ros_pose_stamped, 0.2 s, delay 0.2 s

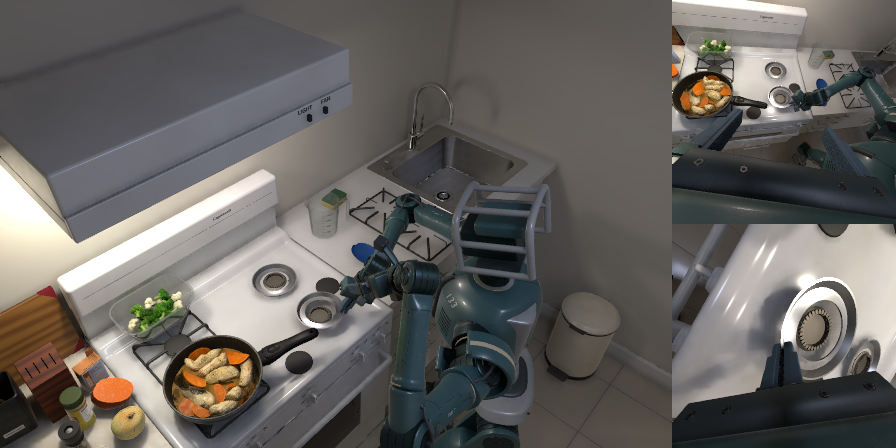R 442 -93 950, 45 13 -88, 84 27 47, 3. L 300 176 1392, 49 -55 -68, -74 -67 0, 110. Base. Camera 168 1015 2270, 20 -74 -65, -97 -25 -1
right_pose: {position: {x: 0.4417, y: -0.0931, z: 0.9498}, orientation: {x: 0.574, y: 0.782, z: 0.194, w: 0.148}}
right_gripper: {position: 0.0034}
left_pose: {position: {x: 0.2999, y: 0.1761, z: 1.3920}, orientation: {x: 0.837, y: -0.374, z: 0.364, w: 0.163}}
left_gripper: {position: 0.1100}
base: {forward: 0.0000, left: 0.0000, turn_left: 0.000}

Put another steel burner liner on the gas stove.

right_pose: {position: {x: 0.4441, y: -0.0936, z: 0.9296}, orientation: {x: 0.573, y: 0.782, z: 0.196, w: 0.149}}
right_gripper: {position: 0.0000}
left_pose: {position: {x: 0.2999, y: 0.1759, z: 1.3920}, orientation: {x: 0.837, y: -0.374, z: 0.364, w: 0.163}}
base: {forward: -0.0002, left: 0.0000, turn_left: 0.000}
